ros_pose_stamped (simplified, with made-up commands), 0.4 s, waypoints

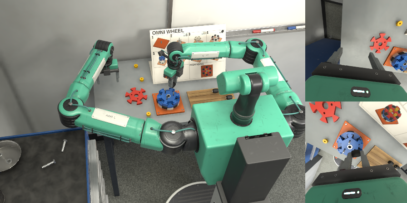R 515 146 139, -1 0 -100, 69 -72 -1, 27. L 568 469 156, -1 0 -100, 0 -100 0, 85. Base. Camera -615 450 1362, 64 -11 -76, -17 -99 1
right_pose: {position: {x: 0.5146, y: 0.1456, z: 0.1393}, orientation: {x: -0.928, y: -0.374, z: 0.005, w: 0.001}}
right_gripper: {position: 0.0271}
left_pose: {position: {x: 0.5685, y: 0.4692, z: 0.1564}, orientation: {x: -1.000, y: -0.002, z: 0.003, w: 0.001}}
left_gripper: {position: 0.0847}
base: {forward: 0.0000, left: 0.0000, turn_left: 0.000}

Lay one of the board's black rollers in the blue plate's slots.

right_pose: {position: {x: 0.5235, y: 0.2102, z: 0.1030}, orientation: {x: -0.872, y: -0.490, z: 0.001, w: 0.001}}
right_gripper: {position: 0.0131}
left_pose: {position: {x: 0.5687, y: 0.4695, z: 0.1562}, orientation: {x: -1.000, y: -0.001, z: 0.003, w: 0.001}}
base: {forward: -0.0001, left: -0.0002, turn_left: 0.000}
